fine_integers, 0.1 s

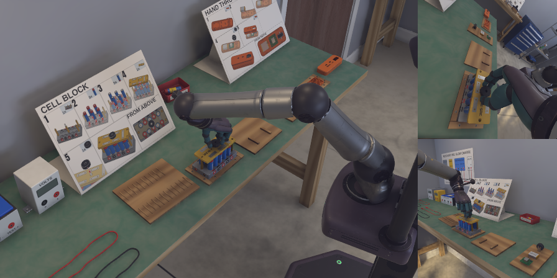R 538 74 98, 1 -1 -100, -50 -87 1, 24, tips 14 27 125, 24 65 126, 6 66 126, -10 43 56, -22 42 51. Base. Camera 24 1193 1235, 32 -67 -68, -89 -45 2
53752,7403,9800,30276,-8076,168,2389,1366,2674,12471,2392,6518,12555,628,6608,12592,-990,4303,5611,-2184,4181,5066,0,0,0

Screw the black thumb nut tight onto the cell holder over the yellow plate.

53671,7364,9702,31133,-3895,19,3085,1467,2220,12468,2387,7018,12551,628,7046,12582,-1006,4259,5578,-2147,4183,5055,6,-2,0
